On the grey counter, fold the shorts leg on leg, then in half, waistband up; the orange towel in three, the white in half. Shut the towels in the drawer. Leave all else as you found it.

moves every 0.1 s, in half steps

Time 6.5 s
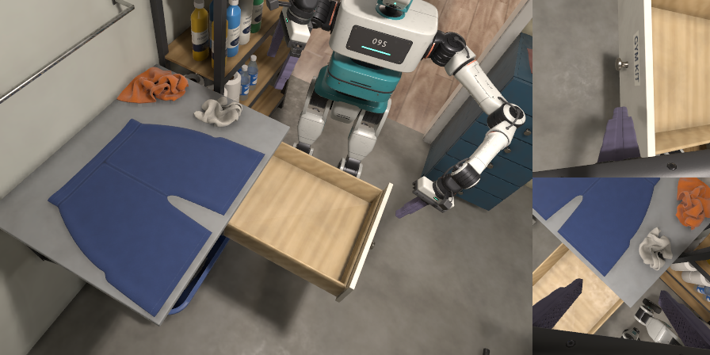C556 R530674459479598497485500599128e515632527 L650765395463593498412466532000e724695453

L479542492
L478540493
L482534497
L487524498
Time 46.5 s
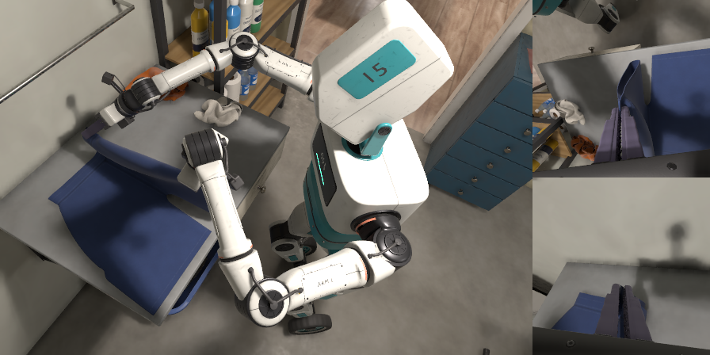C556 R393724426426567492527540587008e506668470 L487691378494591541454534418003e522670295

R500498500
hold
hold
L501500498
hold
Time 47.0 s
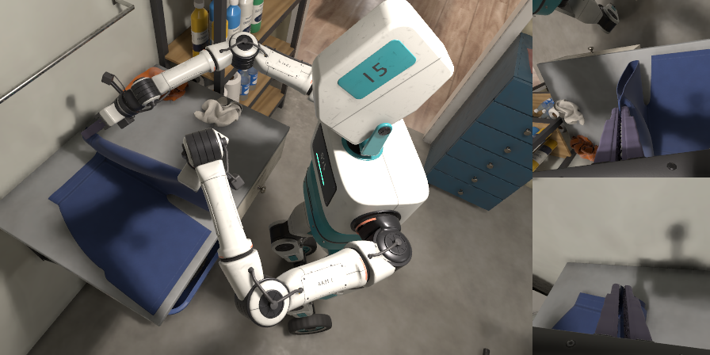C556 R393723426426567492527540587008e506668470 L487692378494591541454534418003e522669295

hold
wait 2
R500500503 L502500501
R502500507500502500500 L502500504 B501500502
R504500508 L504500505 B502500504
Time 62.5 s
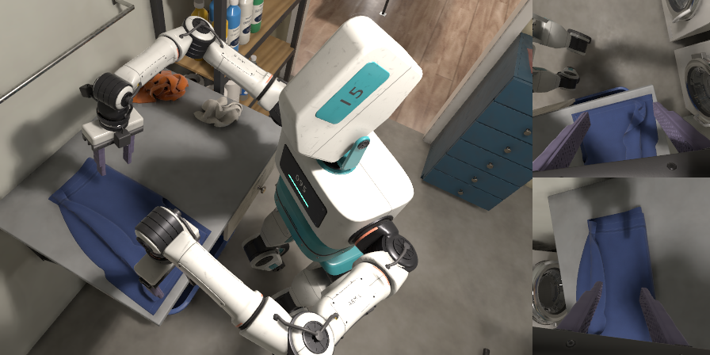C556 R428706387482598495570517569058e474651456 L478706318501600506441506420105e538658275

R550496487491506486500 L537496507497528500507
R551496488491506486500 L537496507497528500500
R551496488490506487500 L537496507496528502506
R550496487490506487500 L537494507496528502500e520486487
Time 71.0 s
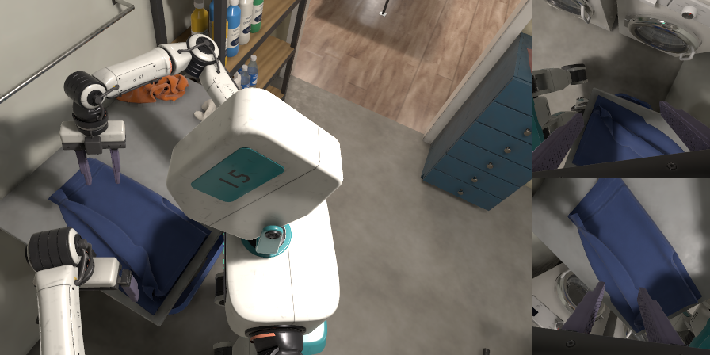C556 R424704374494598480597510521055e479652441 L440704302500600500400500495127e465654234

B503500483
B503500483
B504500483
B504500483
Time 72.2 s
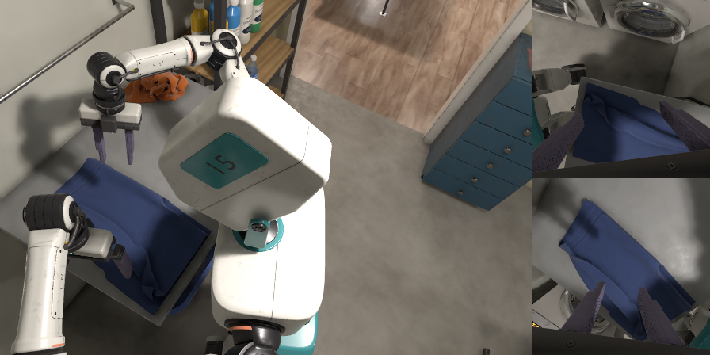C556 R428704391491598481599510507055e492652448 L434704317500600500400500509127e449654245

B502500491
B502500492
B502500493
B501500495
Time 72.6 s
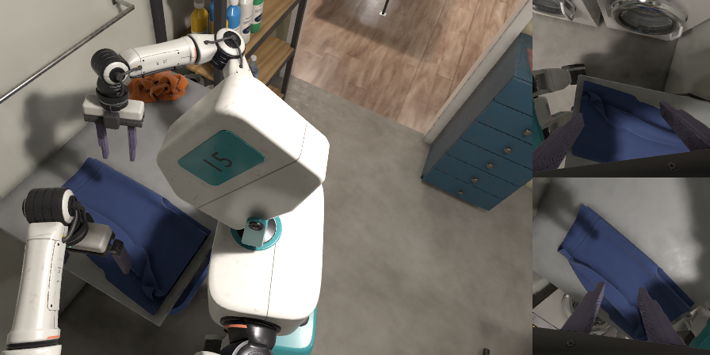C556 R429704394491598482599510504055e495652449 L433704320500600500401500512127e446654248

B500500496
hold
hold
hold
hold
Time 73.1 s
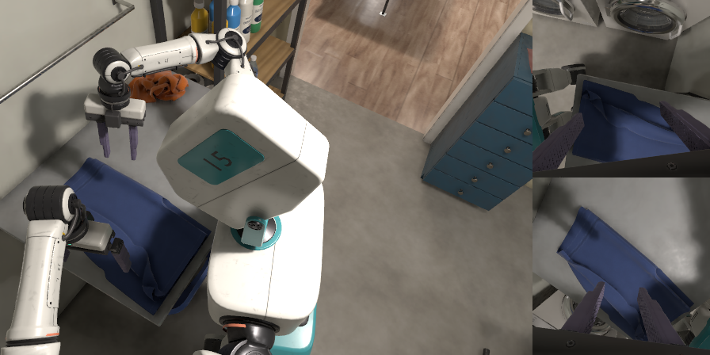C556 R429704394491598482599510504055e496652450 L433704321500600500401500513127e445654248

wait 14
B500500499
B500500491
B500500476
R500500503 L500500503 B500500459
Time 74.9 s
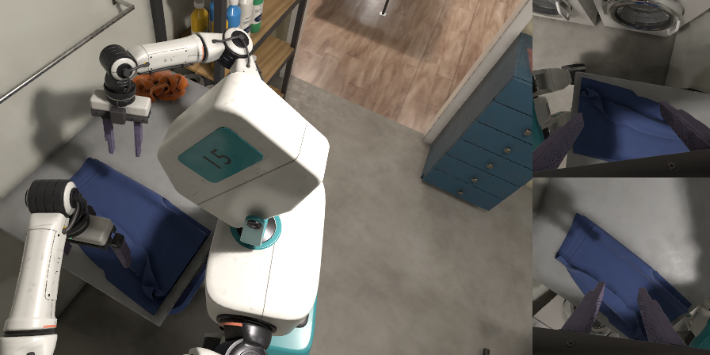C556 R433704399490598482599510499055e500652451 L432704326500600500402500517127e443654251

R502500504 B500500446
B500500438
B500500435
B500500438
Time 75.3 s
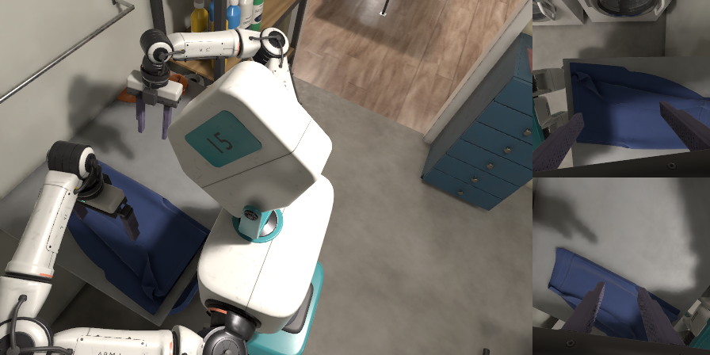C556 R449704418486598484597510480055e524652455 L435704346500600500407500536127e431654270

B500500446
B500500458
B500500474
R498500499 B500500490
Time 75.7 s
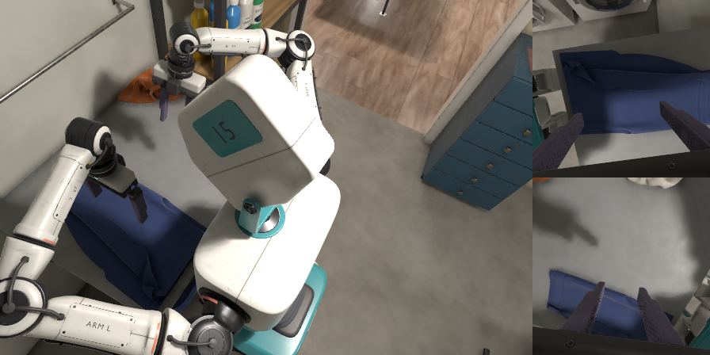C556 R460704427485598486595510469055e541652456 L438704357500600500411500546127e424654284

R497500498 L500500497
hold
hold
hold
hold
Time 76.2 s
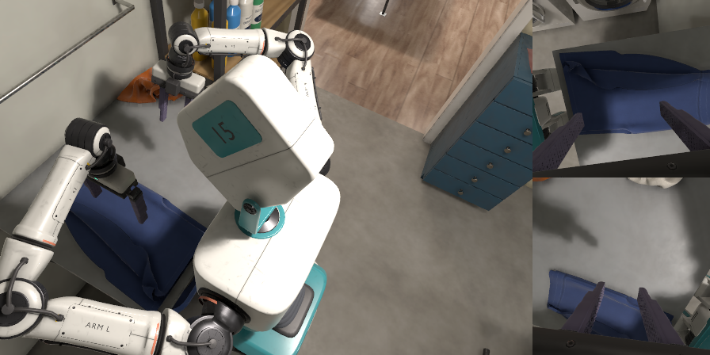C556 R460704427485598486595510469055e541652456 L438704356500600500411500546127e424654284

hold
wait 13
L501512506
L502526511
L501540516
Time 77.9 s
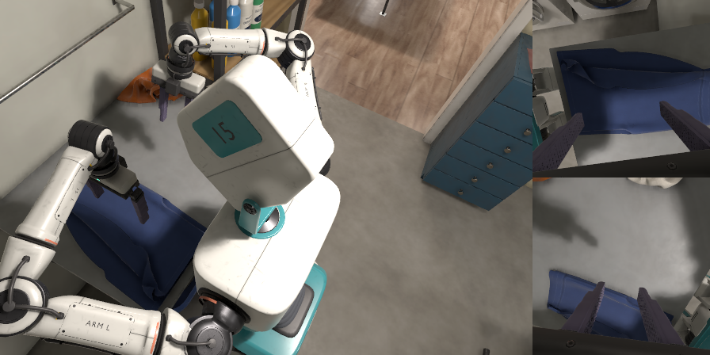C556 R460704427485598486595510469055e541652456 L438708358500600500411500546127e424655285

L500548520
L502554521
L501554518
L503554517
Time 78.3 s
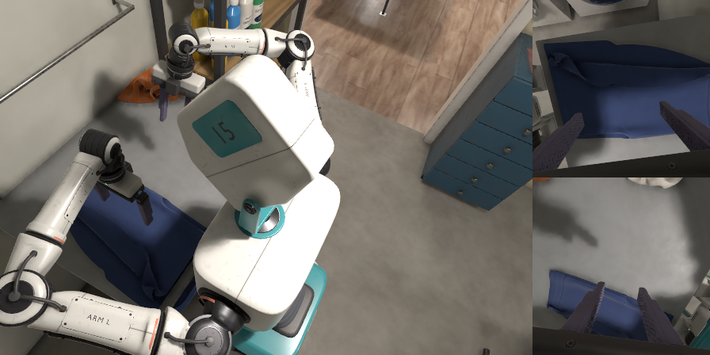C556 R460704427485598486595510469055e541652456 L438720362500600500411500546127e423660289

L501554516
L500556513
L502556511
L501554508
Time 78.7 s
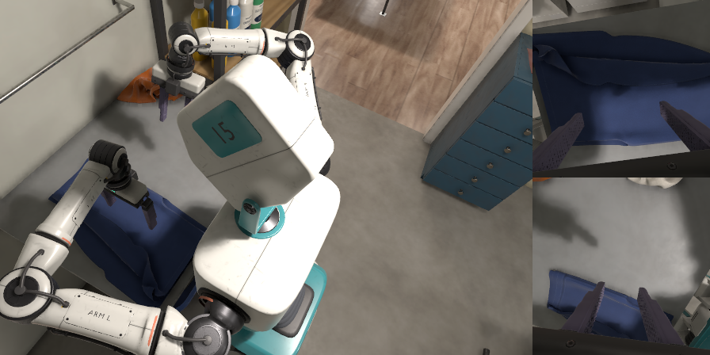C556 R460704427485598486595510469055e541652456 L438732365500600500411500546127e422666292

L500554507
L499556504500498500500
L500556500
L500556500
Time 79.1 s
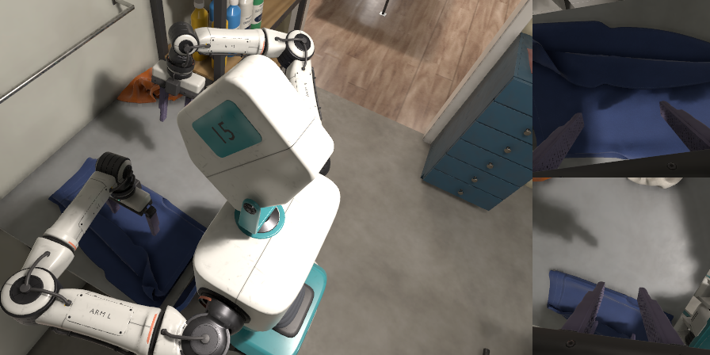C556 R460704427485598486595510469055e541652456 L438745366500600500411501545127e421673293

L500554500
L500544500e498514499
L500530500
L500516500
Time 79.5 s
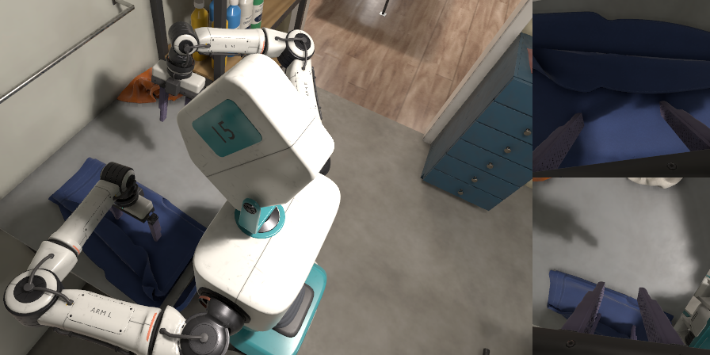C556 R460704427485598486595510469055e541652456 L438753366501600500411501545127e421677293

hold
hold
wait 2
L496498495
L494500488
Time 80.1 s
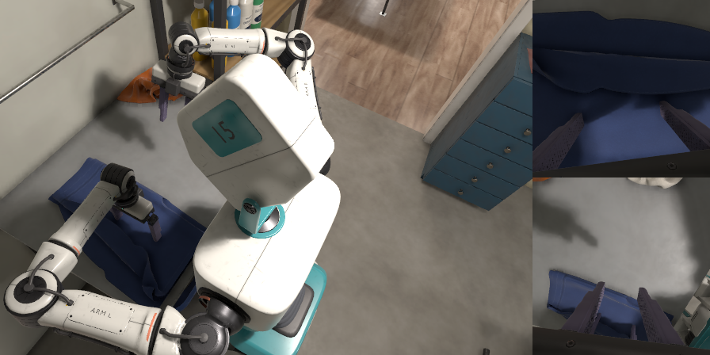C556 R460704427485598486595510469055e541652456 L438754365500600500411500545127e421677293

L490500480
L487500473
L486500472500500503500
L486500472
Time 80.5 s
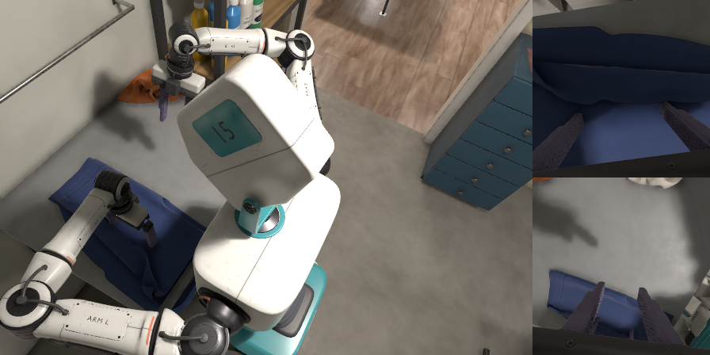C556 R460704427485598486595510469055e541652456 L435754360500600500411499545127e420677287

L485500474
L485500474
L486500472
L486500472
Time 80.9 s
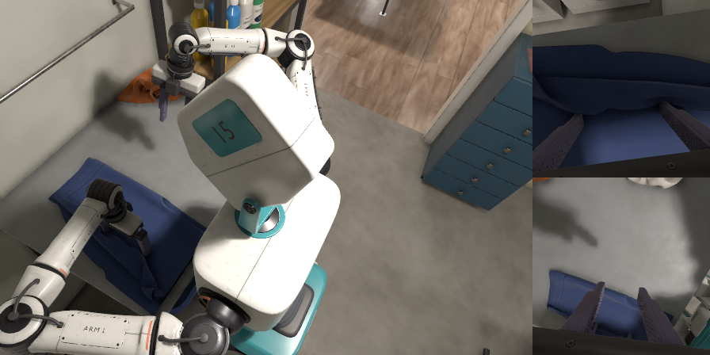C556 R460704427485598486595510469055e541652456 L432753354499600500411499545127e419677280

L485500474
L485500474
L486500472
L486500472
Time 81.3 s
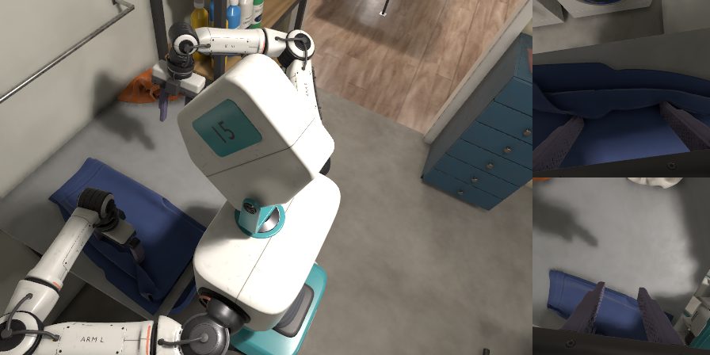C556 R460704427485598486595510469055e541652456 L429753348499600500411499545127e419677274

L485500474
L485500474
L485500474
L485500474
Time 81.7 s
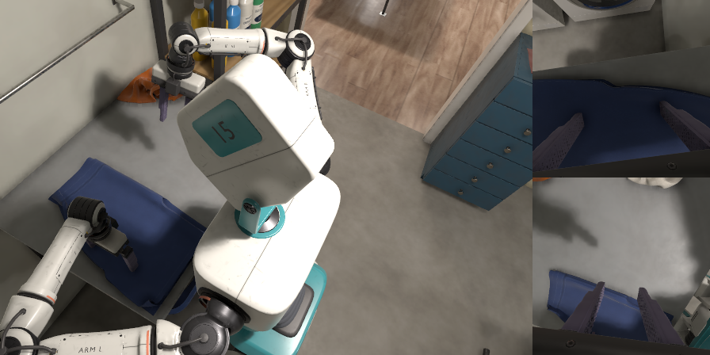C556 R460704427485598486595510469055e541652456 L425753342499600500411499545127e420677267

L485498474
L483498473
L485500474
L485500474
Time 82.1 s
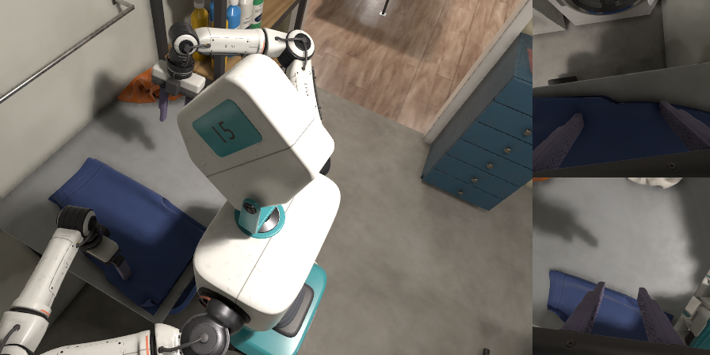C556 R460704427485598486595510469055e541652456 L422753336499600500411499545127e421677261

L483498473
L482498474
L483498475
L483496473
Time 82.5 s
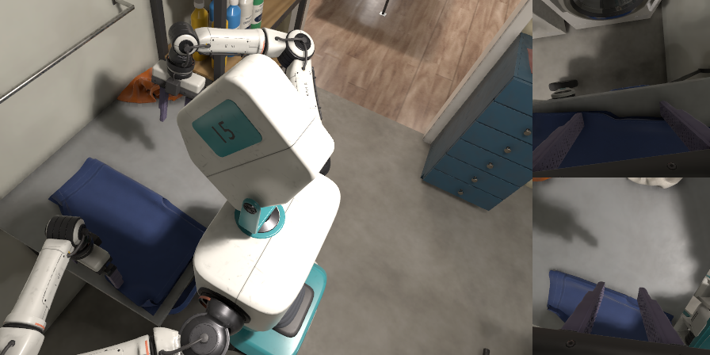C556 R460704427485598486595510469055e541652456 L418753330499600500411499545127e422677255

L484492471
L485488469
L489486477
L494484488
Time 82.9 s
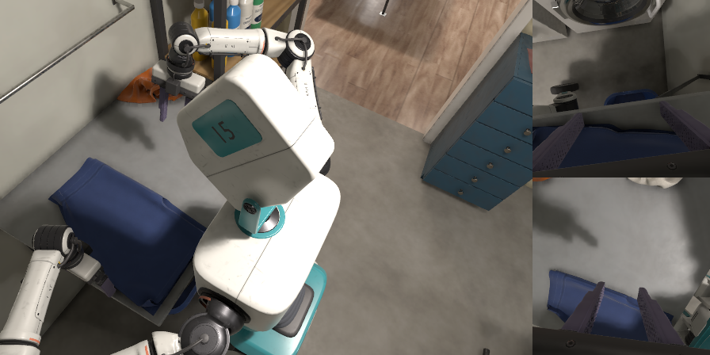C556 R460704427485598486595510469055e541652456 L415750324499600500411499545127e424677249

L498480496e502486497
L502478501e500486503
L504474505e499488504
L504470508e498486509
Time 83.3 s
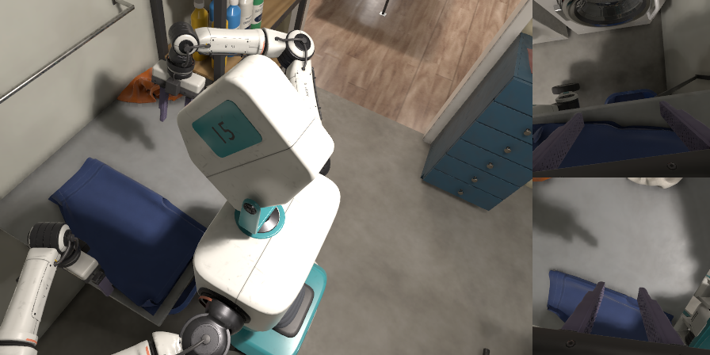C556 R460704427485598486595510469055e541652456 L415745324499600500411499545127e425674249

L506466509
L506466509
L506468509
L504468511
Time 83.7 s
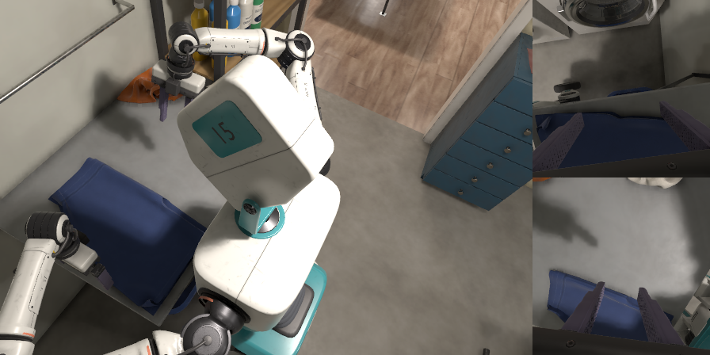C556 R460704427485598486595510469055e541652456 L417738326499600500411499545127e424671251

L506470512
L503472512
L503474512
L505474514
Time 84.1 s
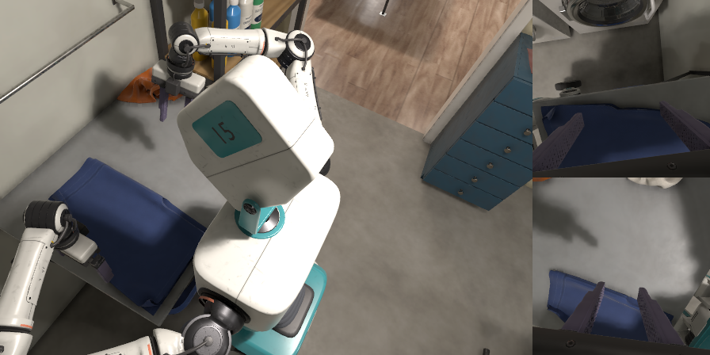C556 R460704427485598486595510469055e541652456 L418732329499600500411499545127e424668254

L504474515
L503476517
L504478518
L503476520
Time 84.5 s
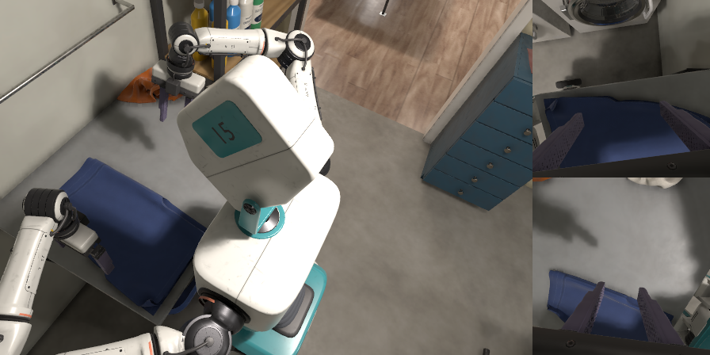C556 R460704427485598486595510469055e541652456 L418726332499600500411499545127e423666258

L505476521
L505478521
L503478522
L502478524
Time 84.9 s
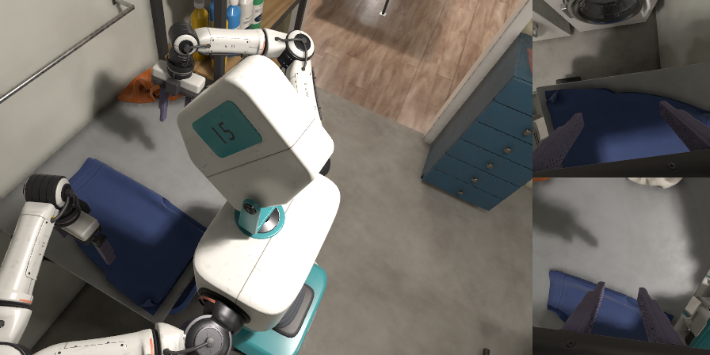C556 R460704427485598486595510469055e541652456 L419721337499600500411499545127e423663263

L504480525
L502480524e501482526
L502484521
L502490514
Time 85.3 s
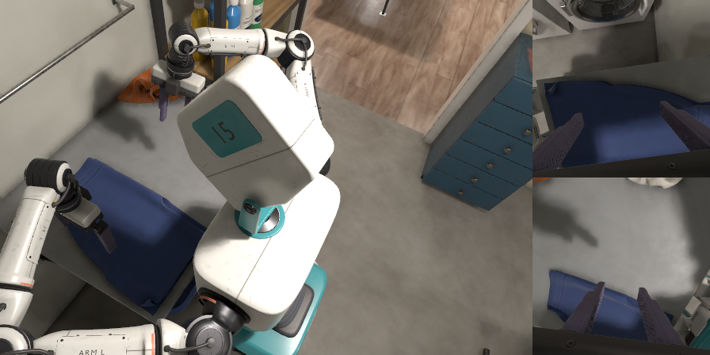C556 R460704427485598486595510469055e541652456 L420717342499600500411499545127e422660268

L501494508
L500498503
hold
hold
